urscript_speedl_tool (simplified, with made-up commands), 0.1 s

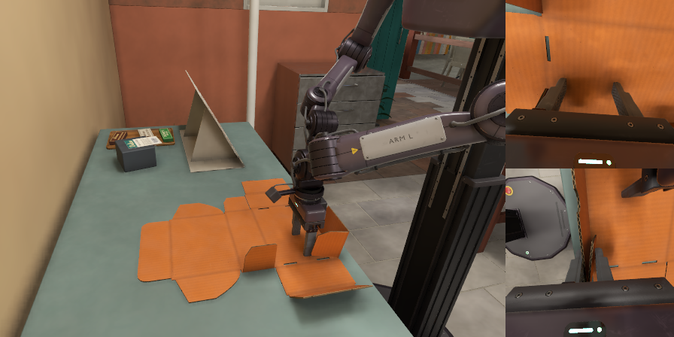R 181 484 794, -5 98 -18, -97 -9 -23, 16. L 139 520 653, 0 100 0, -23 0 97, 70. Base. Camera 1314, 2 45 89, 100 -4 0

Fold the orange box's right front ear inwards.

right: speedl(in_tool([-0.002, 0.005, 0.005, 0.02, 0.01, -0.01]), a=5)
right: rq_move(255)
left: speedl(in_tool([0.006, 0.000, 0.003, 0.00, 0.00, 0.00]), a=5)
left: rq_move(92)
set_base([0.003, -0.001, 0.00])
